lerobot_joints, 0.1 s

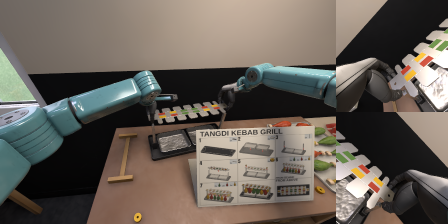R joints 111 41 -119 60 104 -41 8, 681 -345 194, 1 0 -100, 99 15 1, 35, tips 15 22 124, 25 72 125, 6 72 125. L joints 92 7 -82 70 48 -83 72, 625 18 194, 0 0 -100, -99 -15 0, 35, tips 16 -21 124, 24 -71 125, 6 -71 125. Torso joints 311. Base. Head -6 36. Camera 154 -9 562, 80 -8 -59, -10 -99 0
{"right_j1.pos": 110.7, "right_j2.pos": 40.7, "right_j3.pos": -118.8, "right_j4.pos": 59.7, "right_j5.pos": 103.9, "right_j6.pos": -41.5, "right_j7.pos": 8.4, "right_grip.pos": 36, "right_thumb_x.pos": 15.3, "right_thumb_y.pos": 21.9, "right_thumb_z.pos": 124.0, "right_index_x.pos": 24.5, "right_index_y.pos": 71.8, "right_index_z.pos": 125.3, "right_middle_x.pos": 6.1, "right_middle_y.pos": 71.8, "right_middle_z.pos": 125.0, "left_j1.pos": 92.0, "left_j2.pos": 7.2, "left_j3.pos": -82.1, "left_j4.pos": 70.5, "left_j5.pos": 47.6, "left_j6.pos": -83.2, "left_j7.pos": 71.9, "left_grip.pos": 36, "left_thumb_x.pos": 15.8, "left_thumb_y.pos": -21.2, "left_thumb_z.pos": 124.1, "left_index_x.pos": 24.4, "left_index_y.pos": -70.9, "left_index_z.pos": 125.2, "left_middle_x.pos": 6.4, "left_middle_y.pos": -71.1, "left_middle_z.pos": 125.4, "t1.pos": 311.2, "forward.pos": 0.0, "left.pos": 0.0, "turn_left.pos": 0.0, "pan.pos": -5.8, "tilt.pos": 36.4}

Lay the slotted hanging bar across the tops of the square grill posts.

{"right_j1.pos": 111.3, "right_j2.pos": 42.0, "right_j3.pos": -119.4, "right_j4.pos": 62.0, "right_j5.pos": 102.8, "right_j6.pos": -40.9, "right_j7.pos": 9.7, "right_grip.pos": 21, "right_thumb_x.pos": 16.3, "right_thumb_y.pos": 36.8, "right_thumb_z.pos": 121.0, "right_index_x.pos": 24.1, "right_index_y.pos": 65.0, "right_index_z.pos": 124.0, "right_middle_x.pos": 5.7, "right_middle_y.pos": 64.1, "right_middle_z.pos": 122.8, "left_j1.pos": 92.6, "left_j2.pos": 7.6, "left_j3.pos": -83.4, "left_j4.pos": 72.1, "left_j5.pos": 48.4, "left_j6.pos": -83.3, "left_j7.pos": 73.5, "left_grip.pos": 21, "left_thumb_x.pos": 16.8, "left_thumb_y.pos": -36.9, "left_thumb_z.pos": 120.4, "left_index_x.pos": 23.6, "left_index_y.pos": -63.0, "left_index_z.pos": 123.5, "left_middle_x.pos": 6.0, "left_middle_y.pos": -64.3, "left_middle_z.pos": 123.4, "t1.pos": 311.1, "forward.pos": 0.0, "left.pos": 0.0, "turn_left.pos": 0.0, "pan.pos": -5.8, "tilt.pos": 36.4}
